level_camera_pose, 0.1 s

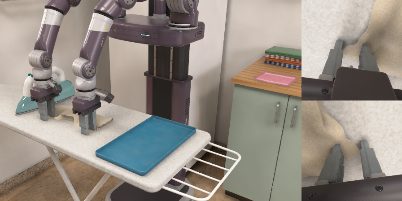R -393 532 1123, 0 100 0, -48 0 -88, 30. L -216 532 1015, -1 100 0, 48 1 88, 30. Base. Camera 1425, 0 38 92, 100 -1 0
R402633531500600500452500412030 L446633504499600500548501588030 B500500500

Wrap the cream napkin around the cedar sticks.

R402634531500600500452500412030 L446634504
